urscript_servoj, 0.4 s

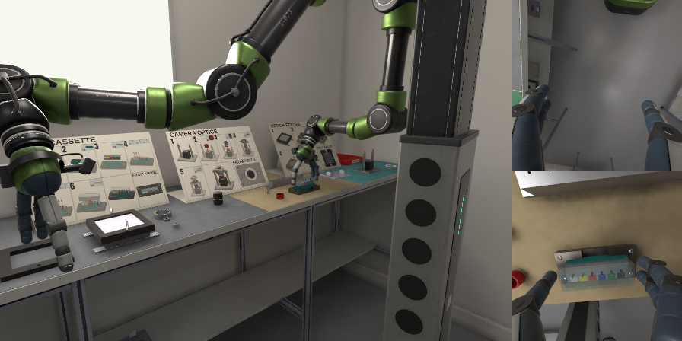R joints 18 -5 94 40 -94 82, 428 -255 51, 2 0 -100, -16 -99 0, 115, tips 0 -67 145, 12 65 146, -12 65 147. L joints 65 31 64 -38 -110 -74, 253 740 165, 0 0 -100, -100 0 0, 126, tips 0 75 145, 12 -74 147, -12 -74 147. Torso joints 814. Base. Camera -284 863 379, 65 -73 -21, -75 -66 -1
servoj([0.3059, -0.0852, 1.6354, 0.6931, -1.6328, 1.4367]) # right
rq_move(22) # right
set_thumb([0.000, -0.067, 0.145]) # right
set_index([0.012, 0.065, 0.146]) # right
set_middle([-0.012, 0.065, 0.147]) # right
servoj([1.1336, 0.5497, 1.1129, -0.6681, -1.9199, -1.2866]) # left
rq_move(0) # left
set_thumb([0.000, 0.075, 0.145]) # left
set_index([0.012, -0.074, 0.147]) # left
set_middle([-0.012, -0.074, 0.147]) # left
set_torso([0.814])
set_base([0.000, 0.000, 0.0000])

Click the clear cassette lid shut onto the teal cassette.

servoj([0.3114, -0.1362, 1.8195, 0.7029, -1.7382, 1.5185]) # right
set_index([0.012, 0.066, 0.146]) # right
set_middle([-0.012, 0.066, 0.146]) # right
set_base([0.000, 0.000, 0.0003])
